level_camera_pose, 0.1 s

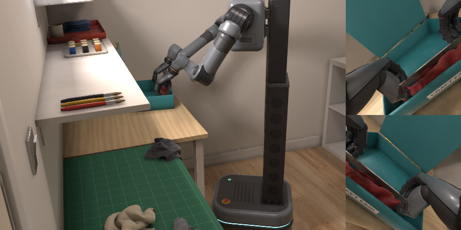R -114 730 2309, 1 100 1, -99 1 -15, 27, tips 17 25 124, 25 69 125, 6 68 125, -15 69 121. L -93 730 2115, 1 100 1, 100 -1 4, 26, tips 17 -26 124, 25 -68 125, 6 -69 124, -15 -68 121. Base. Camera 1581, -2 38 93, 100 6 0
R472682827501600501401501485027t500500500i500500500m500500500r500500500 L477682779501600501600499504026t500500500i500500500m500500500r500500500 B500500500

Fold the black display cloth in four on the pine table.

R472680827501600501401501485028 L477680779501600501600499504028i500499500m500499500r500499500
